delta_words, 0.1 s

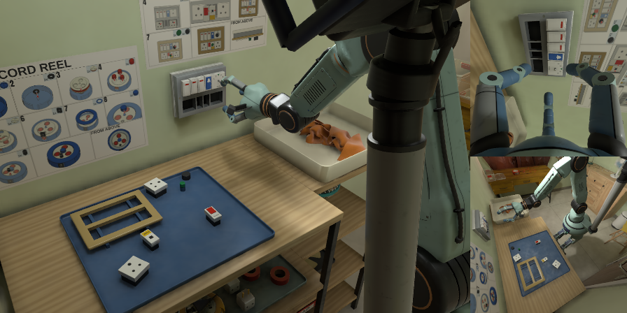R -4 423 1007, -60 17 78, 33 -84 43, 63, tips 0 -40 147, 34 20 147, -34 19 146. Base. Camera 663, 1 53 85, 100 -1 0

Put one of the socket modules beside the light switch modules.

R left 13 down 4 near 66 tipnear 8 ccw 2 tipright 4 open 1t500500500i500500500m500500500
